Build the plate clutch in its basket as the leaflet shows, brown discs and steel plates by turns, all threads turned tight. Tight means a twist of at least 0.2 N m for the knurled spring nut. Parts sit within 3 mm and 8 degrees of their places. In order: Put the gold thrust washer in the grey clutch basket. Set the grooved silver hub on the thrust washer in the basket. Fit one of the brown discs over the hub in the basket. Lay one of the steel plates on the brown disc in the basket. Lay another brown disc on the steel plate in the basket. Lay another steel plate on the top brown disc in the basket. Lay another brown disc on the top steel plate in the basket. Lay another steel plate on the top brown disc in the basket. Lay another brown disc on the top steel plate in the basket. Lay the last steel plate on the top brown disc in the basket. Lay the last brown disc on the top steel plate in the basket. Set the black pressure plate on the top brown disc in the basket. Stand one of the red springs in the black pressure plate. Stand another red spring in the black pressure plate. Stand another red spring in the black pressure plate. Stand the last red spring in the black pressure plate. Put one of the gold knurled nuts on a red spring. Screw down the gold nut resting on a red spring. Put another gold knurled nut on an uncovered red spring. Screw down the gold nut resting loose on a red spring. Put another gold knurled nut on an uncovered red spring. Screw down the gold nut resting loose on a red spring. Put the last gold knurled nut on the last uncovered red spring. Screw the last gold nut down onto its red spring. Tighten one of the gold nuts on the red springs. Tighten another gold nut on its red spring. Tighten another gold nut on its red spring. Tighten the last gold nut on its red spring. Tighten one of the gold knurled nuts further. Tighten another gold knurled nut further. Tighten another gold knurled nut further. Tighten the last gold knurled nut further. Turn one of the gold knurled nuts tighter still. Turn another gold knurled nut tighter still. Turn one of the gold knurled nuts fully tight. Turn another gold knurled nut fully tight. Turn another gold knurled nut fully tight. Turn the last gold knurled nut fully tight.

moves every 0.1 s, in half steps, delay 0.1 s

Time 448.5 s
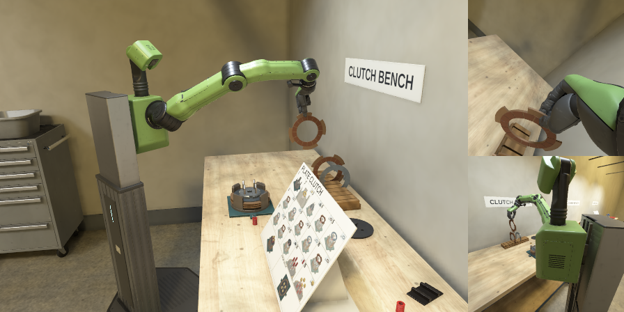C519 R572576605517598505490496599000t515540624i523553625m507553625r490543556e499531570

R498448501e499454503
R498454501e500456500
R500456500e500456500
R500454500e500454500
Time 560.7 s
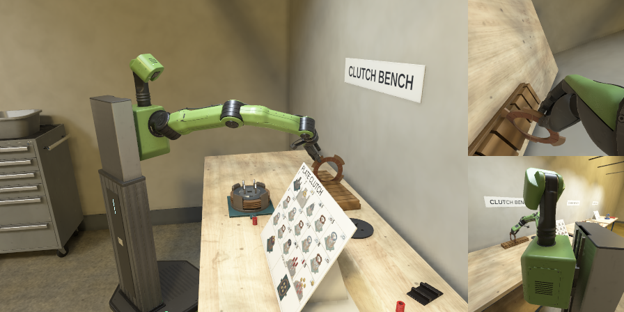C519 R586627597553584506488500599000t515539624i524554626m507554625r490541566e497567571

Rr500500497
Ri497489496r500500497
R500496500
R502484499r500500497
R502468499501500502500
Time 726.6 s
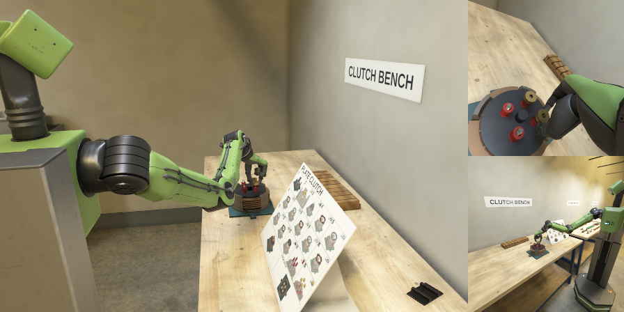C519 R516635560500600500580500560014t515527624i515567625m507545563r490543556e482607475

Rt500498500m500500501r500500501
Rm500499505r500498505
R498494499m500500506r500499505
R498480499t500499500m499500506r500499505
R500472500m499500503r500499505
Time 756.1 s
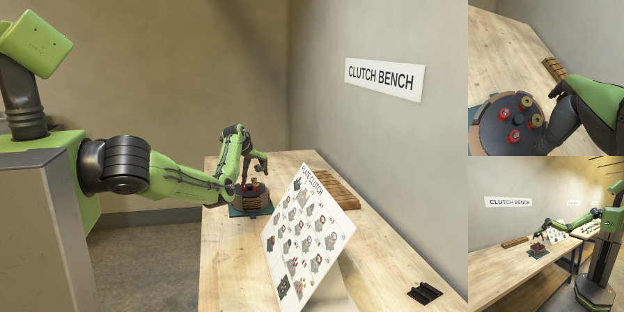C519 R515629561500600500580501560065t515494624i515603625m506544574r490540566e483605477

Rt500511500i500487500
R499500502500500500500t500511500i500488500
Rt500514500i500487500
Rt500513500i500488500
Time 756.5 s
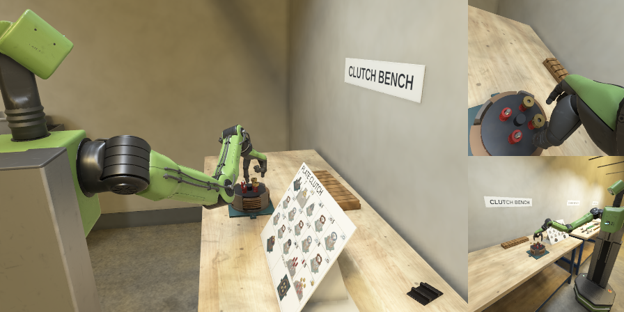C519 R515630561500600500580500560038t515511625i515585625m506544574r490540566e482605477

Rt500509500i500488500
Rt500500499i500497500m500500499
Rt501506499i501493499m500500497r500500498
Rt500499500i500499500m499500500r500500501
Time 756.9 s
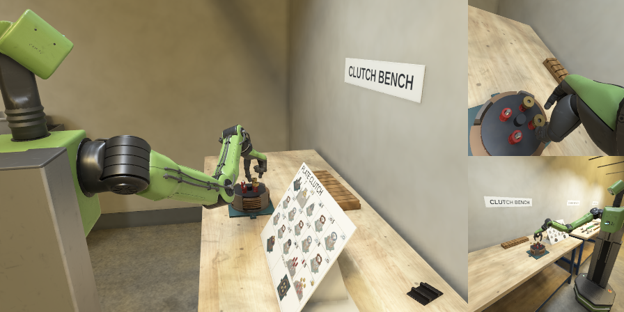C519 R515630561500600500580500560023t515521624i515574625m506544574r490540566e482605477

Rt500503500i500495500m499500500r500501500
Rt499498500i499501500m500500502r500500501
Rt500504499i500496499m501500500
Rt500500501i499500500m500500501
hold
Rt500498501i500501501
R500506500
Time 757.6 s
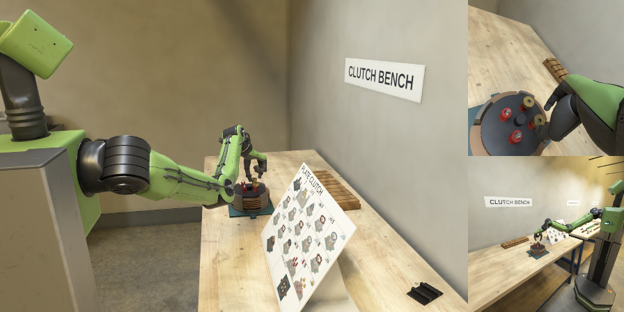C519 R515630561500600500580500560019t515523625i515571625m506543574r490540566e482605477

R501516498
R499524497
R499526497
R500520500
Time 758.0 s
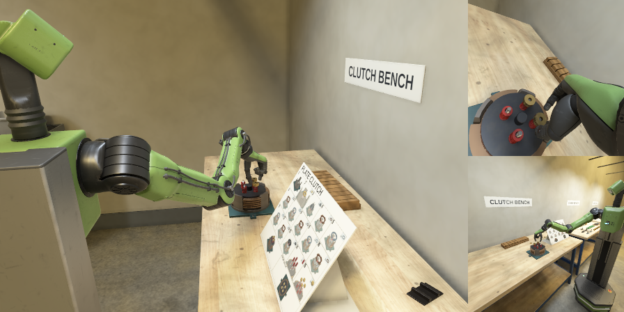C519 R515633561500600500580500560020t515523625i515571626m506543574r490540566e482606476

hold
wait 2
Rt500502500i500498500
hold
hold
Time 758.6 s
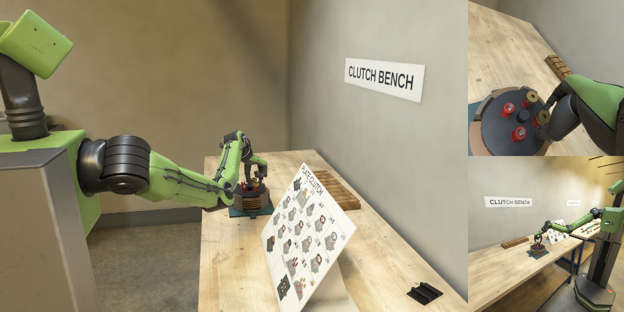C519 R515635561500600500580500560019t515523625i515570626m506543574r490540566e482607476

hold
Rt500506499i500494499
Rt500507499
Ri500494500
Rt500499500i500499500
Rt500504499i500495499m500500499r500500499
Rt501509498i501491497m500500497r500500497
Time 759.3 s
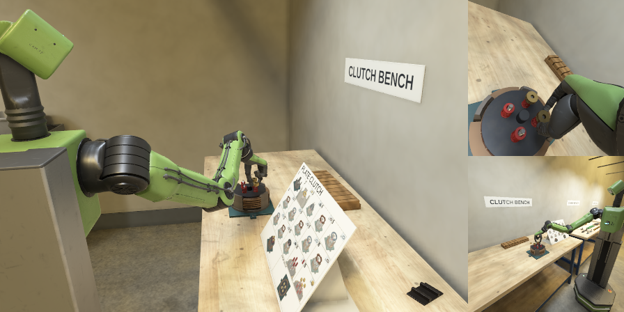C519 R515635561500600500580500560011t515529624i515566626m506543574r490540565e482607476

Rt501511497i501488496
Rm500500497r500500497
Rt501511497m500500497r500500497
Rt501509498i502491498m500500497
Rt500506499i501494499m500500497r500500497
Rt500504499i501495499m500500497r500501498
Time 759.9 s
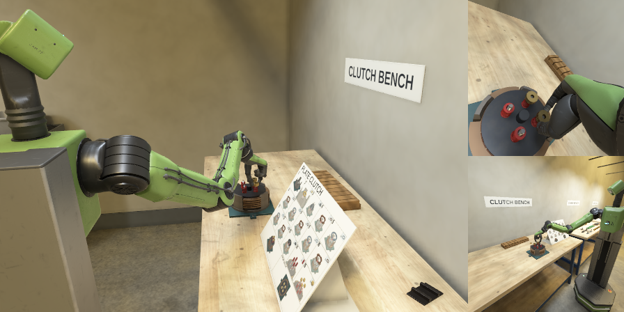C519 R515635561500600500580500560010t515529624i515566625m506544569r490540561e482607476

Rm500501498
Rr500501500
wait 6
Rt501506498m500500501r500500501
Rt500496500i500504500m500500502r500500502
Rt498495500i502505500m500500503r500499503
Rt493497500i507503500m500500503
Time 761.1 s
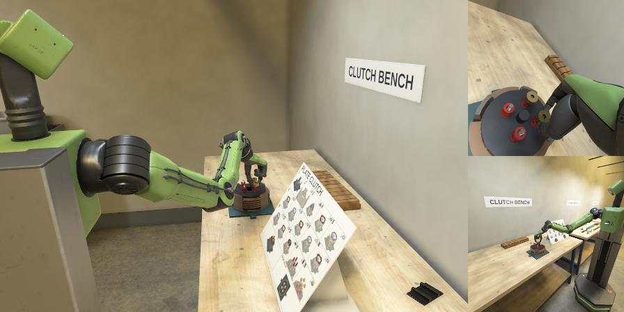C519 R515635561500600500580500560012t515528624i515567625m506544567r490541560e482607476

Rt487502500i512498500m500500503r500500502
Rt485507500i514493500r500500502
Rt490508500i509492500m500500502
Rt499509500i502491499
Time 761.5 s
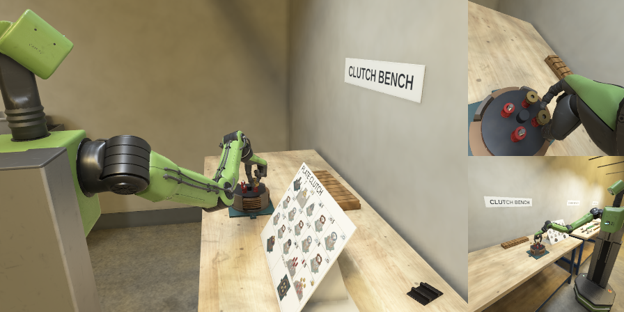C519 R515635561500600500580500560013t502528624i528567626m506544571r490541563e482607476

Rt507511500i495489498r500500501
Rt510512499i493488497m500500501
Rt510507500i494492498r500500501
Rt510506499
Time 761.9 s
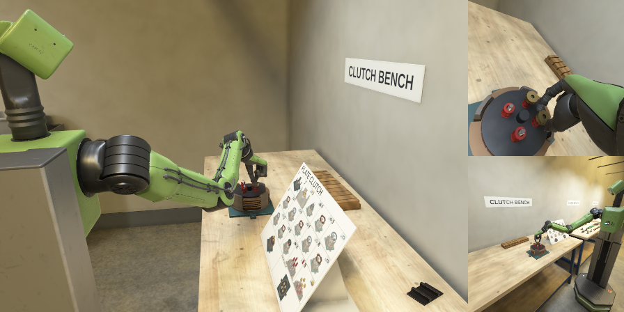C519 R515635561500600500580500560000t502536624i529559625m506544572r490541564e482607476

Rt511506499i495492497r500500501
Rt511507497i494492496
Rt512508497i493492496
Rt512509497i493491496
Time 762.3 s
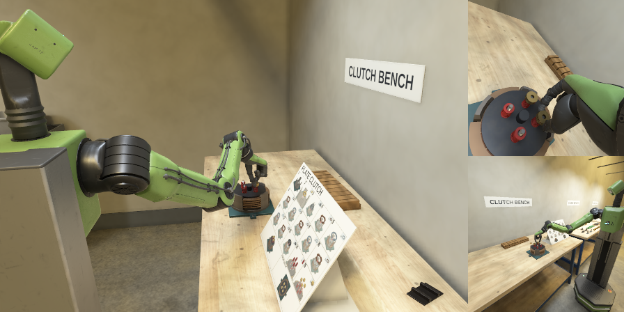C519 R515635561500600500580500560004t505534625i526561626m506544572r490541565e482607476

Rt512510496i494490496
Rt511512496i495489496m500500501
hold
Rt504498500i498502500
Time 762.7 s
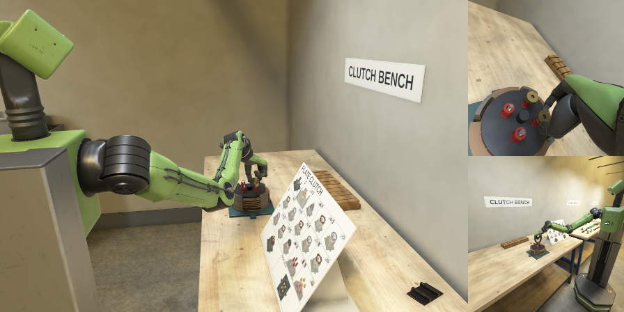C519 R515635561500600500580500561010t513530624i517565625m506544573r490541566e482607476

Rt503495500i499505500
Rt502495500i499505500
Rt495497500i503503500
Rt488501500i511500500
